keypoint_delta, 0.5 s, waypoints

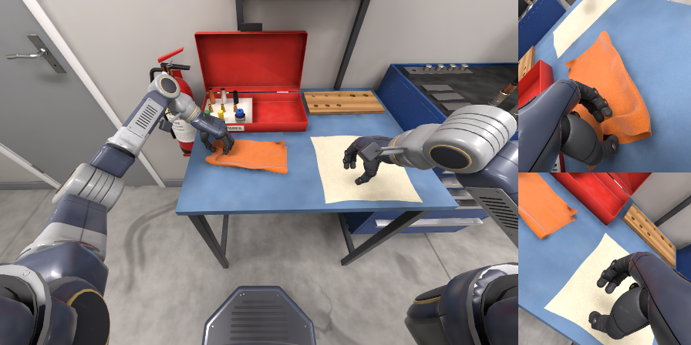R 242 380 297, 0 100 -1, -12 1 99, 35, tips 15 22 124, 24 72 125, 6 72 126, -10 40 66, -21 39 59. L -140 476 471, 4 100 0, -100 4 8, 28, tips 16 -27 123, 23 -70 125, 6 -69 124, -10 -40 64, -21 -39 58. Base. Head 0 52. Camera 1340, 0 79 61, 100 0 0

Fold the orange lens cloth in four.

R500500500t500501500i500500500m500500500r500500500l500500500 L500504500508500499495500500t500498501i501505500m500505501r500500494l500499496 B500500500
